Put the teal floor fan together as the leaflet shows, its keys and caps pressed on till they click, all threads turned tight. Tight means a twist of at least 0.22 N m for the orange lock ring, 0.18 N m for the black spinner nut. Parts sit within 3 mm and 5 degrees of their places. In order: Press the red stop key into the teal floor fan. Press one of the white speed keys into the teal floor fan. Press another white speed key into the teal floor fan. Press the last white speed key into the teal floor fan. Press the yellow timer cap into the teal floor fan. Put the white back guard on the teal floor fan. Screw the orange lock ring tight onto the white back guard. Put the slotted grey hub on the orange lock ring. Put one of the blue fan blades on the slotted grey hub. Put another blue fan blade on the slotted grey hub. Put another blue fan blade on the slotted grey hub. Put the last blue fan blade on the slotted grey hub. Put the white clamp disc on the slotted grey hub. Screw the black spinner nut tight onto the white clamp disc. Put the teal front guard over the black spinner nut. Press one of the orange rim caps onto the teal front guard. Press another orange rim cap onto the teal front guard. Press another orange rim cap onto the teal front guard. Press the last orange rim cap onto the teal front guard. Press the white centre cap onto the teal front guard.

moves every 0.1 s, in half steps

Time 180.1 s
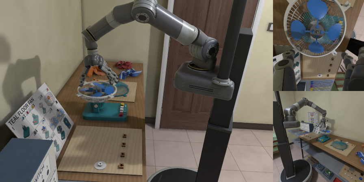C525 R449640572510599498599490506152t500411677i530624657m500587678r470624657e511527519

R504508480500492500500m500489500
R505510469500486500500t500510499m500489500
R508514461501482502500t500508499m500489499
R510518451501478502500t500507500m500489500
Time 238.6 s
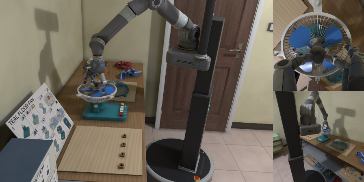C525 R447653589497600503432495573024t500474658i530595676m500522659r470594676e525521599

R501500502503606501500
R501500502502606499500
R502500504500608500500
R502500504500606500500
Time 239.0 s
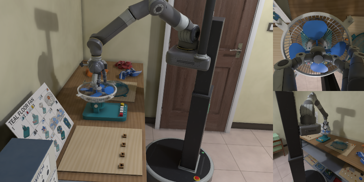C525 R447653589501600505518495598024t500474658i530595676m500522659r470594676e527527590

R502500504500606500500
R503500501502606499500
R503500501502606499500
R503500501502606499500e512534468
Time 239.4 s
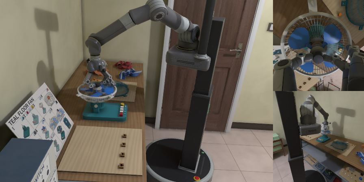C525 R447653589505600502585495553024t500474658i530595676m500522659r470594676e529533583

R503500501500608500500
R503500501500598500500
R503498501502578499500
R503498501502552499500
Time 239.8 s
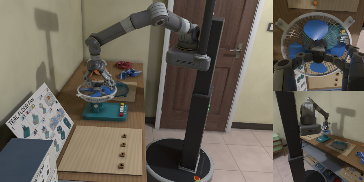C525 R448653589505600499599495488024t500474658i530595676m500522659r470594676e531539578

R503498501500524500500
hold
hold
Rt500509495m500487494
Rt500502499m500497499
